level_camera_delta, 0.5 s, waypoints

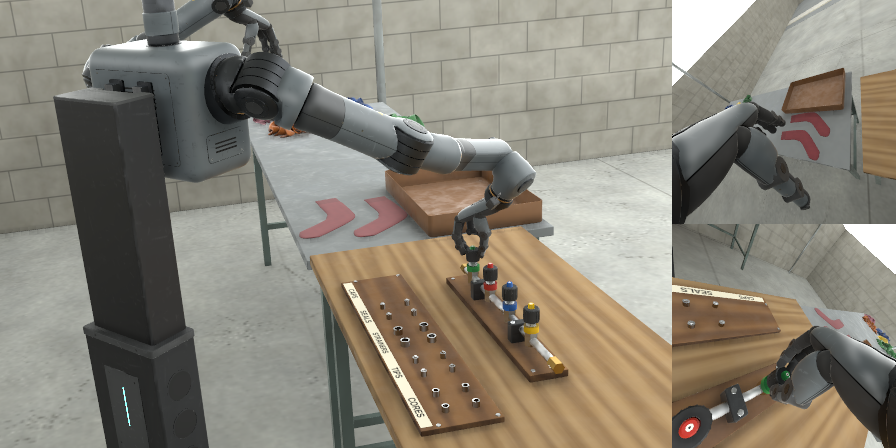R 268 737 1828, 0 100 0, -74 0 67, 28, tips 17 25 124, 25 67 124, 6 71 124, -13 40 67. L -217 311 2188, 0 100 0, -61 0 -79, 96, tips 17 13 122, 29 -106 123, 6 -107 125, -18 -107 121. Base. Camera 841, -2 34 94, 100 7 0

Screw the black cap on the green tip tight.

R500499500499552500481t502520495i499492499m500492497r500500497 L499499498500500500500 B500500500
